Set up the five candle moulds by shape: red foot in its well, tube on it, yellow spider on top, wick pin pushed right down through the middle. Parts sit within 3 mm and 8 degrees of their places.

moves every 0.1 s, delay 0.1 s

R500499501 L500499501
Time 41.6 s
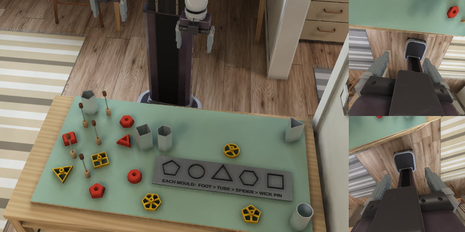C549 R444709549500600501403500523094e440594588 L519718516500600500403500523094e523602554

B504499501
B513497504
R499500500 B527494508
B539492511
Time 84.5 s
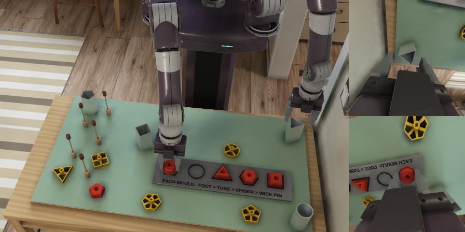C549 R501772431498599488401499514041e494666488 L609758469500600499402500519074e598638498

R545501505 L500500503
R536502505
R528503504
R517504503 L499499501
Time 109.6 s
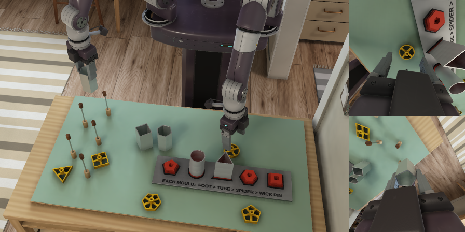C549 R428733499499600500423499563049e460624533 L553769454510599493438500422077e561655495

R543501462500495500500 L501505501499500500500
R544501461499495500500
R544502462499495499500
R544502462499496499500
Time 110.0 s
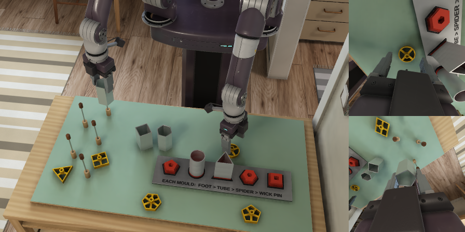C549 R444734483499600501419499558049e467625525 L553773454510599492438500421077e560657494

R543503461499496499500
R543504461499495499500
R543506461499495499500
R543508462499495499500
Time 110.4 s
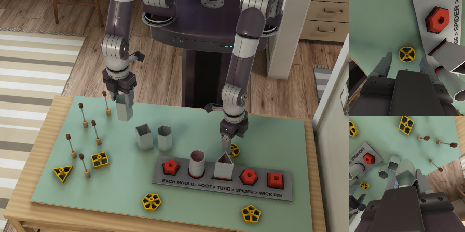C549 R462735467499600501415499553049e475629515 L553773454510599492438500421077e560657495

R542512463499496500500
R541517463499496500500
R537524467499496499500
R531529472499496499500
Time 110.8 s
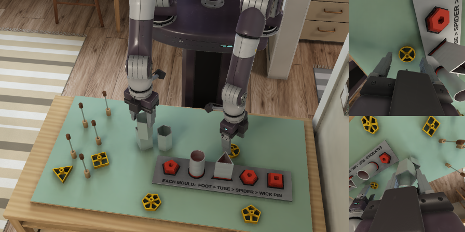C549 R477740453499600501412499548049e483638504 L553773454510599492438500421077e560657495

R521530481
R513528490
R506521496
R502513499
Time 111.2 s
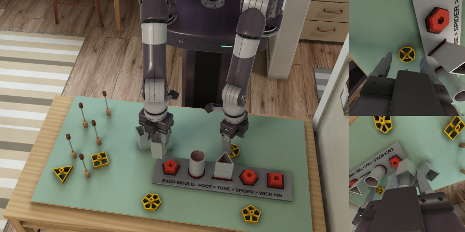C549 R488753442500600501410499544049e488650495 L553773454510599492438500421077e560657495

R501505501
hold
R500499501
hold
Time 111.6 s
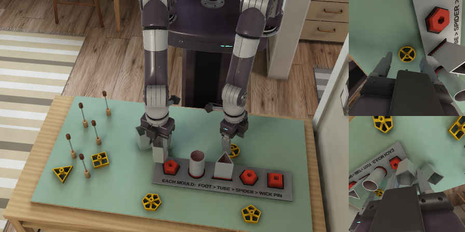C549 R489757442500600500410500544049e488652494 L553773454510599492438500421077e560657495

hold
hold
hold
R500499501 L499499501
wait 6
R505500499
R511501496
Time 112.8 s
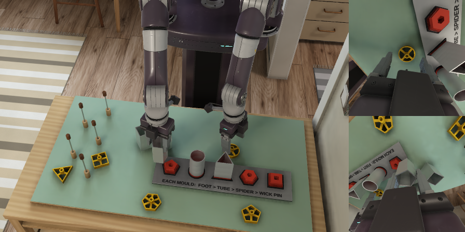C549 R489757442500600500410500544049e488652494 L553773454510599492438500421077e560657495

R515501494
R516501493
R515502494
R512503495
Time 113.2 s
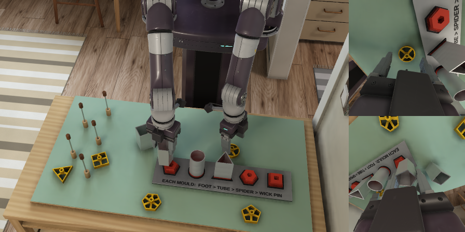C549 R494758439500600501410500544049e491655492 L553773454510599492438500421077e560657495

R508503497
R505503499
R502505500
R501507501
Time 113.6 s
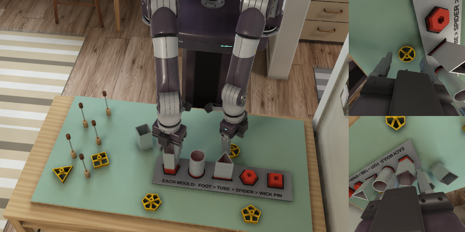C549 R498760437500600500410500544049e493658491 L553773454510599492438500421077e560657495

R500507501
R500507501
R500506501
R500505501
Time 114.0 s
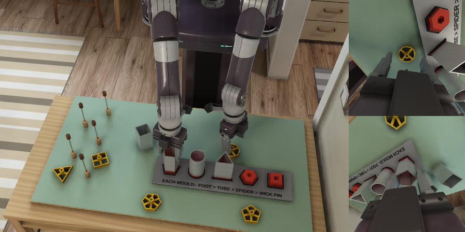C549 R498763437500600500410500544049e494660490 L553773454510599492438500421077e560657495

hold
R499501501
hold
hold
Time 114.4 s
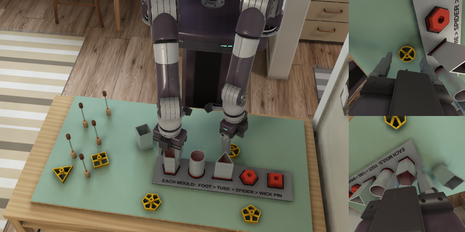C549 R498764437500600500410500544049e493661489 L553773454510599492438500421077e560657495

R500500501500499500522 L500505501
L500512501
R500499501 L500519501
R500498501 L500522501
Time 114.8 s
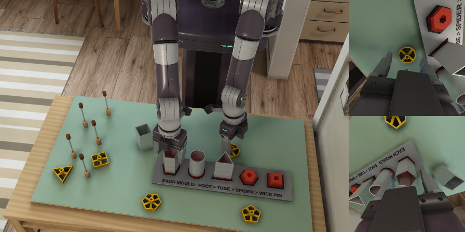C549 R498765437500600501410500544071e493661489 L553775454510599492438500421077e560659494

R500497501 L500518501
R500496501 L500511501500500500460
R500492502 L500505501500500500460
R500487502 L500502501500500500460
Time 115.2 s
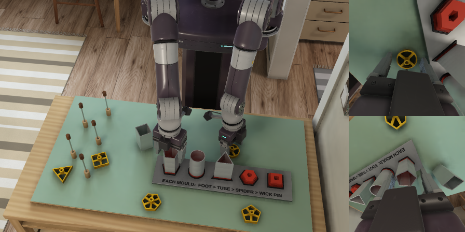C549 R498764437500600500410500544071e493661490 L553783454510599493438500421072e559665491

R498478501 L500500501499500500490
R494472501500500501468 L500500501500500500490
R481473503499498501500 L500500501500500500490
R466480506498496501500 L500499501
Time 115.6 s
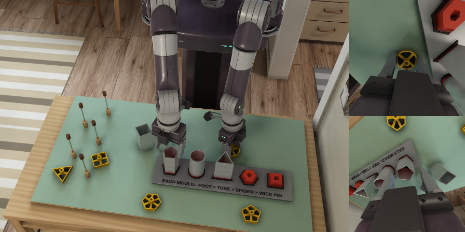C549 R497756437500600500410500544060e493655492 L553784454510599493438500421055e559665491

R454487508497495501500 L500494501
R448490509496495502500 L500486501
R445492509496495502500 L499471500500501500500
R446494509496494502500 L497459499500502500500
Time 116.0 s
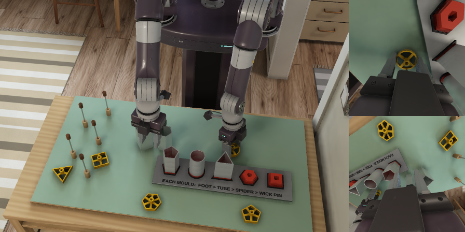C549 R480749439499600496407500538039e483648496 L553781454510599492438500421055e559663492

R446496509496494502500 L492451495500506500500
R446497509496494502500 L486450491500510500500
R445497508496494502500 L478456486501515500500
R446497508496494502500 L473467482501519500500
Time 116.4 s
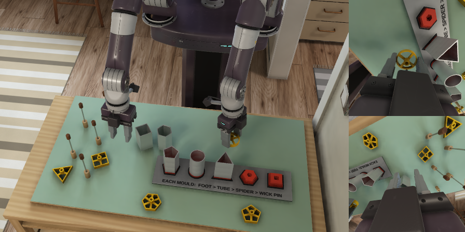C549 R457748443497599489404501529039e471645501 L550762452509599491432499427055e560650498

R446498508496495502500 L471479480500520500500
R446499508496495502500 L472488480500520500500
R449499509496495502500 L473494481500520500500
R453499508496495502500 L473496481500520501500
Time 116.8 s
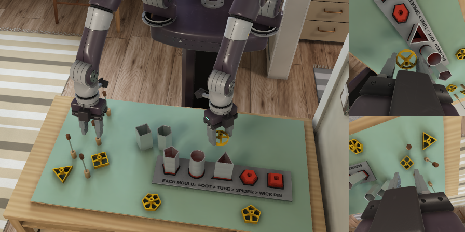C549 R434747446497599483402501521039e459646505 L538753444507599490414501449055e556648497

R461501507497496501500 L473497482499519501500
R470502505498497501500 L475499483499518501500
R481502504499498501500 L479501486499515501500
R491502502499499501500 L485502489500512500500
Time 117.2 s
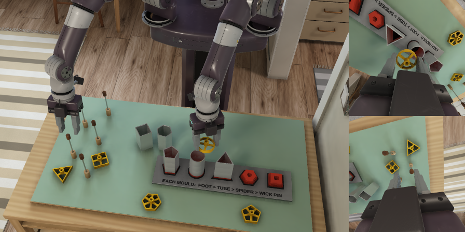C549 R416748449497598479401501515039e449649507 L526752436503599488403500475055e551654493

R497501501 L491503492500508500500
L495504496499505501500
L498502499499502501500
R502499502
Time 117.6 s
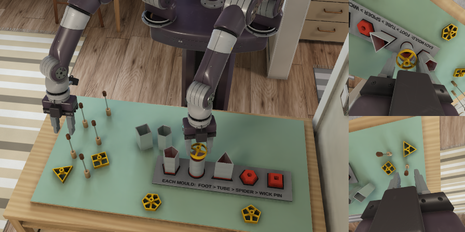C549 R413749449497597478401500514039e448651508 L521753432502599488401500488055e548658490

hold
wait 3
L502499501
R502498500
L502499501
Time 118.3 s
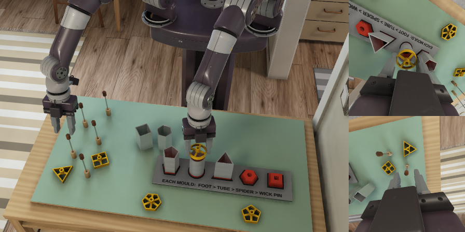C549 R413749449497597478401500514039e448650508 L521754432501599488401500488055e548658490

R502499501
hold
hold
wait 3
L501505501501500500500
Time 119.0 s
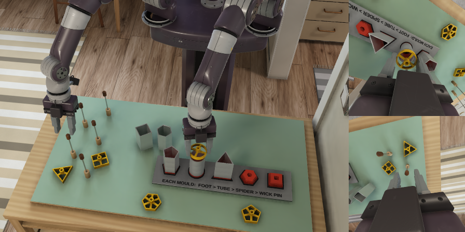C549 R414749449497597478401500514039e448650508 L521754431501599488401500488055e548658490

L501511501
L501511501
L501508501
L501506501
